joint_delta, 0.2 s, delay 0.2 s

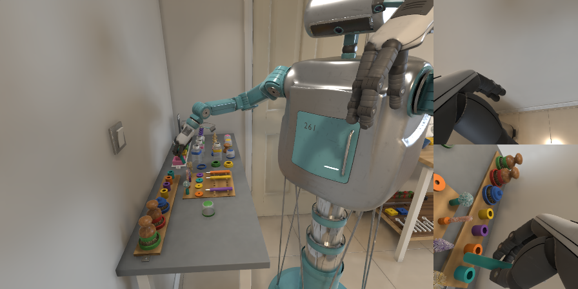R joints -38 59 37 115 56 -50 -32, 366 -542 159, 19 -47 -86, 87 49 -8, 11, tips 15 31 124, 25 56 126, 6 57 125. L joints 107 53 -56 121 86 -110 63, 396 231 492, 0 0 -100, -100 0 0, 96, tips 15 12 123, 21 -106 124, 4 -106 125. Torso joints 413. Base. Camera 751 355 570, -52 -77 -37, -82 57 -5

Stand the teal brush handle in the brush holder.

R580441425495236557576489t501508498i499495498m500497499 B500500500
